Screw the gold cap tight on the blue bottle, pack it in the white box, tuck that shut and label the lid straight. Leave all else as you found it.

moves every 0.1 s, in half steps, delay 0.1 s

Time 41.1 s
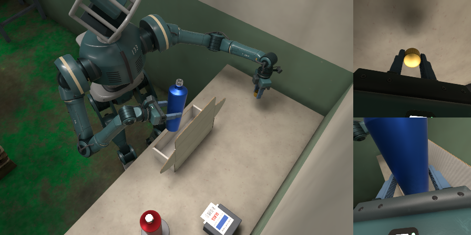C558 R492751418586538534544480413071e393786395 L593797470490597480514481403034e542758529

R454512446464504519500 L400422441471492536500e497490524
R451512444466504518500 L399418448478496525500e498484530
R452510442466504518500 L398420453481498518500e499488523
R457508446467504516500 L400422457487500512500
R461508450471504515500 L400422460489502506500
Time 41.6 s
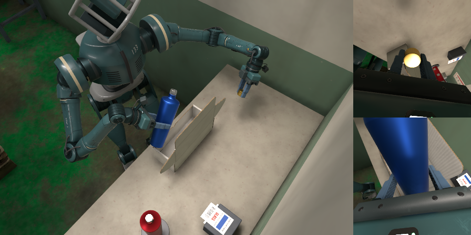C558 R481754404579559517546462420071e385774383 L569778457470586459526466410034e541756535

R466506457475504513500 L400422462487504502500
R471504464478504513500 L399422464486504501500
R477504475481502510500 L401422464485502502500
R485502481484500510500 L400420462485500505500e508506470
R491500489489500506500 L397420463484500510500e510508455
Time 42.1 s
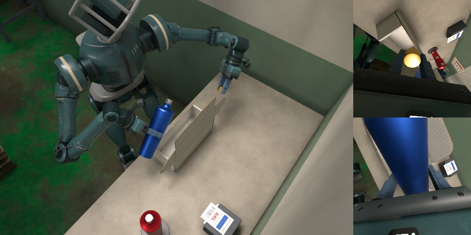C558 R472756393570572498550450430071e379767378 L540756446468580449525456414034e542755535

L399420464482502514500e511504448
L399420464486502519500e512498438
L396420464490504523500e512494426
L396424467494506524500e510488413
L399428467500506524500
